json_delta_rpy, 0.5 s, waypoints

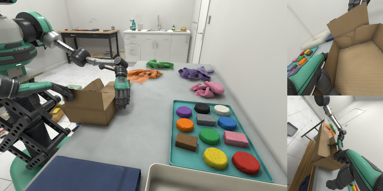R 475 -222 935, 42 17 -89, 28 91 31, 72, tips 15 3 124, 21 90 126, 4 91 125, -13 91 121, -27 92 108. L 614 -9 840, -8 -25 -97, -44 88 -19, 96, tips 15 27 114, 21 -120 116, 4 -120 117, -12 -121 113, -28 -116 93. Base. Camera 878 -609 1228, -18 86 -47, 98 21 0

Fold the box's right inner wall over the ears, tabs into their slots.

{"right": {"position": {"x": -15.3, "y": 36.9, "z": -1.7}, "rotation": {"roll": 9.8, "pitch": 4.2, "yaw": -16.0}, "grip": 0.76, "thumb": {"thumb_x": 0.1, "thumb_y": 0.0, "thumb_z": 0.0}, "index": {"index_x": 0.1, "index_y": 0.9, "index_z": -0.1}, "middle": {"middle_x": 0.2, "middle_y": -0.8, "middle_z": 0.0}, "ring": {"ring_x": 0.0, "ring_y": -0.1, "ring_z": -0.2}, "little": {"little_x": -0.2, "little_y": 0.4, "little_z": 0.0}}, "left": {"position": {"x": -1.2, "y": 0.7, "z": -11.2}, "rotation": {"roll": -2.0, "pitch": -0.6, "yaw": -0.5}, "thumb": {"thumb_x": -5.6, "thumb_y": -8.2, "thumb_z": 3.9}, "index": {"index_x": 0.6, "index_y": 0.3, "index_z": -0.1}, "middle": {"middle_x": 0.0, "middle_y": -0.1, "middle_z": 0.0}, "ring": {"ring_x": 0.0, "ring_y": -0.1, "ring_z": -0.1}, "little": {"little_x": -0.3, "little_y": -1.5, "little_z": -0.6}}, "base": {"forward": 0.1, "left": 0.1, "turn_left": 0.0}}
